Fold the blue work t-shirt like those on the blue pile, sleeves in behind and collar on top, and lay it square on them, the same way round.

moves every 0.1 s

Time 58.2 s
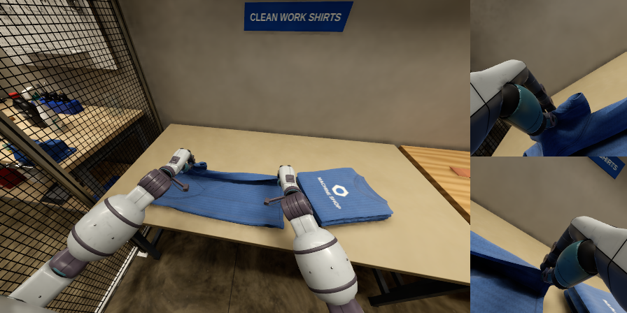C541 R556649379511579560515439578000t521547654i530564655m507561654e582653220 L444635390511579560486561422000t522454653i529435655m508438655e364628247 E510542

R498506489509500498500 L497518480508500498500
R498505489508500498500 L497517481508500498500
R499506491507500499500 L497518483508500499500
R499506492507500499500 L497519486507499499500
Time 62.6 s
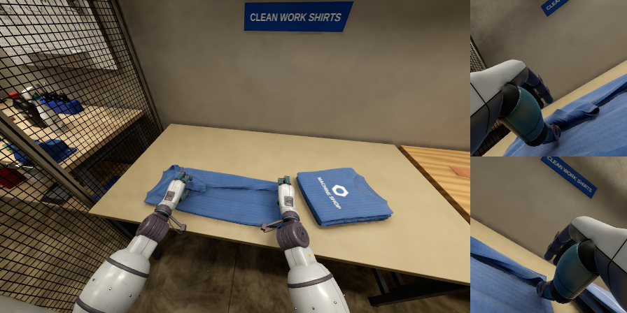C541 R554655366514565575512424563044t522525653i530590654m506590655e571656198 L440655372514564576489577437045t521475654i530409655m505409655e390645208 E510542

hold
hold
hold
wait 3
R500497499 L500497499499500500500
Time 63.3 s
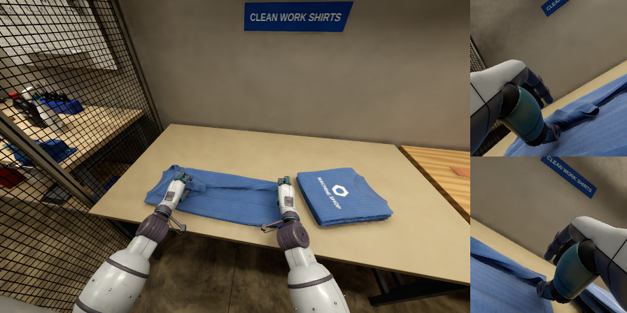C541 R554655366514565575512424563044t522525653i530590654m506590655e571656198 L441655371514564576489577437045t522474653i530409654m505409655e390645207 E510542

R500493498499500500500 L500494498
R501487496497500501500 L500488496497501501500
R502482494495499501500 L502483494495501501500
R504477493494497500500 L505477494494502502500
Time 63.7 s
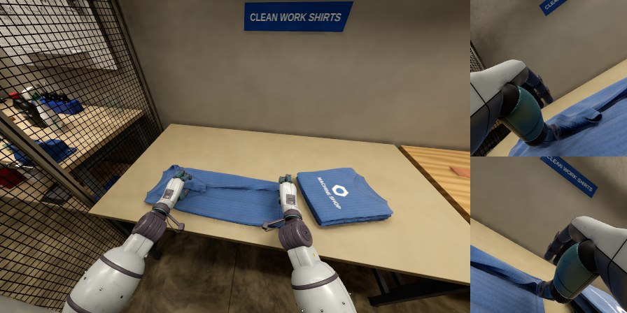C541 R555650365513567573513426566044t522525653i530590654m506590655e578655199 L441650370514567573488574434044t522474653i530410654m505409655e382641210 E510542

R506476492493496500500 L507477494493504502500
R509475491492494501500 L510476495492506502500e446464532
R511476491491492501500 L511476496492507502500
R513476491491492500500 L513476497492508503500
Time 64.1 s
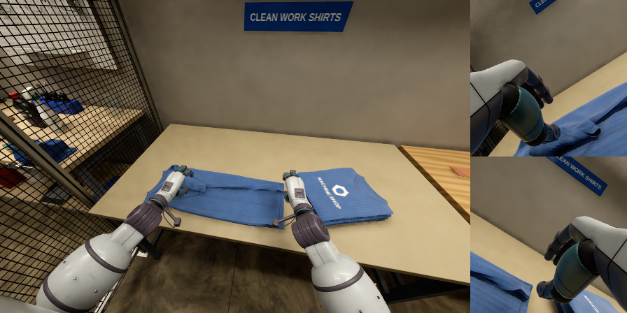C541 R558640360507575566507434575044t522525653i530590654m506590655e600647204 L445640367516575565481567428044t522474653i530410654m505409655e362628221 E510542

R515477490491492500500 L514477497491508503500
R516478488491492501500 L516478498491508502500
R518479488492492501500 L518478498492508502500
R518481489492492501500e552457506 L518481499492508502500
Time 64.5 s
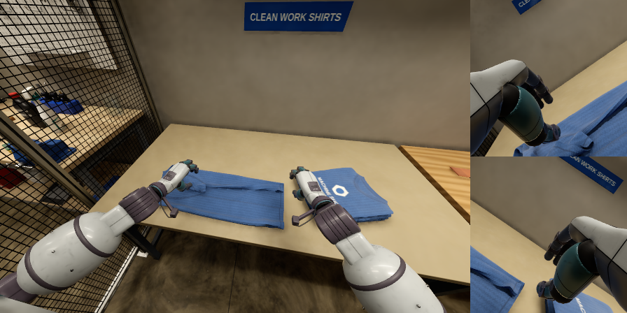C541 R564631355501582557499443582044t522525653i530590654m506590655e622633208 L451632365520582553470557423044t522474653i530410654m505409655e348612238 E510542

R517484490493493501500e545459504 L517484499493507502500
R513489493495496501500e531469502 L512489500495505501500
R508494496497497501500e518481501 L507493500497503500500
R504496499e509490501 L503496500
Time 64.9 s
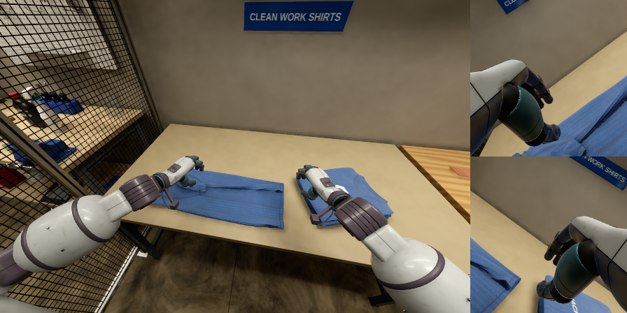C541 R569627352496586551493449586044t522525653i530590654m506590655e636620208 L457627365521586546463550422044t522474653i530410654m505409655e344603249 E510542

L501499500
R500499500
hold
Rt500502500m500498500 Lt500498500i500501500m500502500
Rt500504500i500497501m500497500 L502500501500501501500t500499500i499500500m500501500
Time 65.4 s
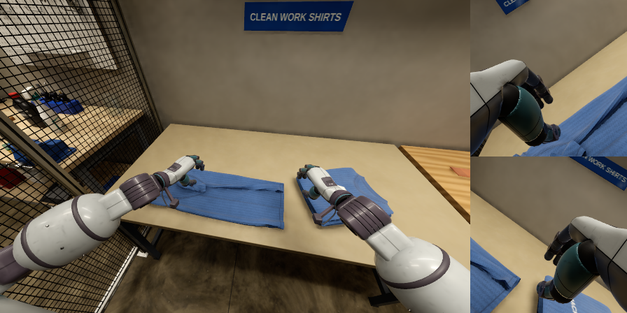C541 R569626352496586550493450586044t522526653i530590654m506590655e637619208 L457626365522586545463550422044t522474653i530410654m505410655e344603250 E510542

R500500499499499499500t500507499i500497500m500498499 L505500501499502501500t500492499i500504500m500502500
R499500498498497499500t500501500i500500501m500499500 L509500503499503501500t500499500i500501500
R498500497498495499500i500499500 L512500504499504501500t500499500
R497501496498493499500t500506499i500494499m500497500 L517500505498506502500t500493498i500505499m500504499
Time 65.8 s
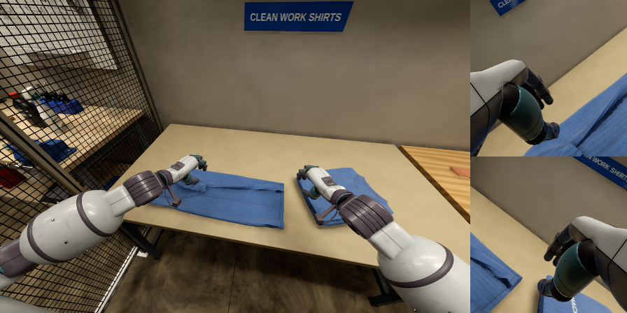C541 R569626351495587548489451587038t522529653i530588655m506588654e639616209 L461627366522587543459549423039t522470653i530411654m506412654e345603254 E510542

R496501495497491499500t500500501i500498499m500499500 L522500506497508502500t500501500i500501500m500501500
R496501494496490499500t500499500 L527500508497510503500t500498500i500501500m500501500
R495501493495488499500 L531501508497512503500t500504501
R494501492495486498500 L536501509496514503500
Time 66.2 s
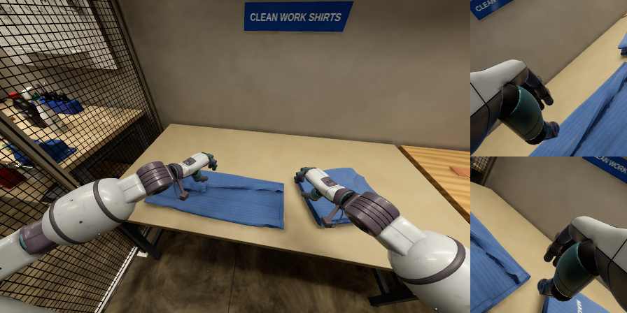C541 R567627348491590543476456587036t521530653i530586654m506586654e647606211 L472627368523590537446544428035t522469653i530414654m505414654e349602267 E510542

R493502491494485498500 L539502510495515503500
R492504491494484498500 L541502510495516504500
R492504492494484498500 L541503510495516504500
R492504492494484498500 L541503509495516504500
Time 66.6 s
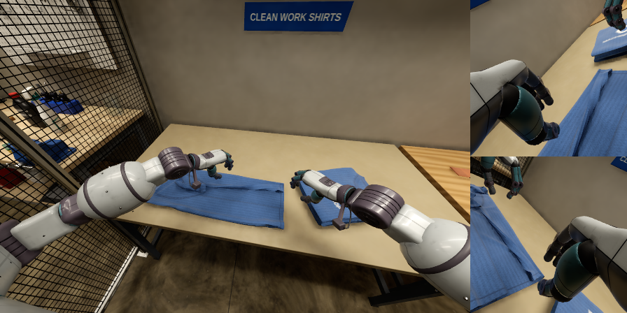C541 R563629344487593533455465582037t521529653i530586654m506586654e654593216 L489629371524594526429535439036t522470653i530414654m505414654e358602285 E510542

R492504491493484498500 L541504508495516504500e529497541
R492505491493484498500 L540504507495516504500
R491505491494484498500 L540504507495515504500
R490506491494484497500 L541506506496515504500
